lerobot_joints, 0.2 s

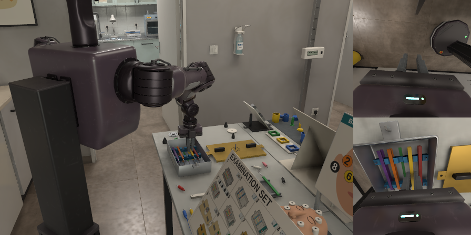R joints 83 -3 -126 48 -58 17 -78, 566 -28 38, -1 0 -100, 73 -68 -1, 8. L joints 103 63 -119 101 -72 2 82, 458 346 163, 0 1 -100, -70 -71 -1, 24. Torso joints 859. Base. Camera -484 -684 709, 76 53 -38, 56 -83 -3
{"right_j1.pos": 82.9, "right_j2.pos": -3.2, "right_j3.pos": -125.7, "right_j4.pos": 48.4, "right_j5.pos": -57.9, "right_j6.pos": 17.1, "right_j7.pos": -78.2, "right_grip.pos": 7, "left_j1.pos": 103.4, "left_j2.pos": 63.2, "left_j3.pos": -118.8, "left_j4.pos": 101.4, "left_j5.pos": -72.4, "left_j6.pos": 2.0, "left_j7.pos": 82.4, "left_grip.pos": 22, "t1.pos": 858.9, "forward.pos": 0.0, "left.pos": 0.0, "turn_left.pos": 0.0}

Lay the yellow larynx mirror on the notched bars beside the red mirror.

{"right_j1.pos": 82.1, "right_j2.pos": -3.7, "right_j3.pos": -126.1, "right_j4.pos": 47.1, "right_j5.pos": -57.4, "right_j6.pos": 17.2, "right_j7.pos": -78.5, "right_grip.pos": 0, "left_j1.pos": 103.4, "left_j2.pos": 63.2, "left_j3.pos": -118.8, "left_j4.pos": 101.5, "left_j5.pos": -72.4, "left_j6.pos": 2.0, "left_j7.pos": 82.4, "left_grip.pos": 22, "t1.pos": 858.9, "forward.pos": 0.0, "left.pos": 0.0, "turn_left.pos": 0.0}
